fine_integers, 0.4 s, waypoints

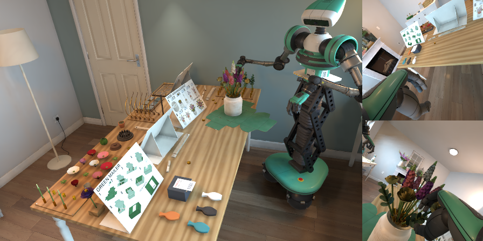R 362 -481 282, 43 48 -76, 64 43 63, 35, tips 15 21 125, 24 71 126, 6 72 125, -10 41 58, -21 40 53. L 419 319 325, 0 0 -100, -100 0 0, 28, tips 15 -25 124, 24 -68 126, 6 -69 125, -10 -40 66, -21 -39 60. Base. Camera 1466 1471 1152, -24 -83 -50, -94 32 -9
36241,-48065,28228,12428,24955,9850,3501,1508,2133,12460,2382,7116,12589,595,7152,12537,-970,4088,5847,-2125,3984,5279,41863,31872,32516,22183,-22208,-48,2813,1527,-2531,12390,2367,-6811,12577,608,-6877,12491,-991,-4032,6593,-2111,-3870,5990,0,0,0

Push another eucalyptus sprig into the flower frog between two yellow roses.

35983,-48402,28716,12425,24949,9850,3652,1491,2147,12457,2381,7214,12584,597,7298,12538,-976,4046,6349,-2164,3963,5713,41866,31886,32513,22159,-22232,-55,2816,1542,-2538,12392,2369,-6805,12579,606,-6883,12488,-996,-4121,6596,-2083,-3865,5996,-6,-3,-1
